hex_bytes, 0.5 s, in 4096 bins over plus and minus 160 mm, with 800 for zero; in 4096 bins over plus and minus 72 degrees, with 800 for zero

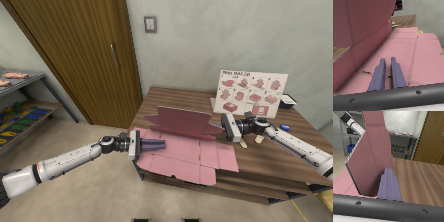R 149 424 337, -97 21 13, 13 0 99, 0. L -17 511 301, 94 28 17, 17 1 -99, 15. Base. Head 0 43. Camera 1208, 0 68 73, 100 0 0

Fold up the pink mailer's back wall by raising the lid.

6CC58085E793769815FFC800800800800800800E1F800800800800800
